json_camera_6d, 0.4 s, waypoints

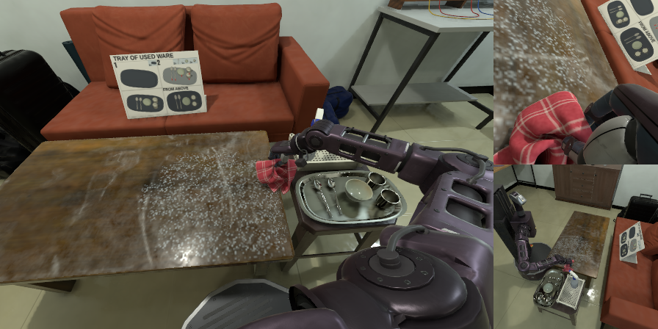R 107 3 643, 0 66 75, -79 -46 40, 0, tips 17 43 100, 16 56 106, 2 47 105, -10 44 102, -24 46 92. Base. Head -24 49. Camera 573, 0 -66 -75
{"arm": {"position": [0.107, 0.003, 0.643], "rotation": [-0.609, 0.595, -0.525, -0.793, -0.459, 0.401], "gripper": 0.000, "thumb": [0.017, 0.043, 0.100], "index": [0.016, 0.056, 0.106], "middle": [0.002, 0.047, 0.105], "ring": [-0.010, 0.044, 0.102], "little": [-0.024, 0.046, 0.092]}, "base": [0.000, 0.000, 0.000], "head": [-0.420, 0.851]}

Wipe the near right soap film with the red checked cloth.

{"arm": {"position": [0.107, 0.036, 0.702], "rotation": [-0.641, 0.579, -0.504, -0.767, -0.485, 0.419], "gripper": 0.000, "thumb": [0.017, 0.061, 0.089], "index": [0.017, 0.035, 0.098], "middle": [0.004, 0.038, 0.101], "ring": [-0.010, 0.045, 0.102], "little": [-0.023, 0.047, 0.092]}, "base": [0.000, 0.000, 0.001], "head": [-0.420, 0.851]}
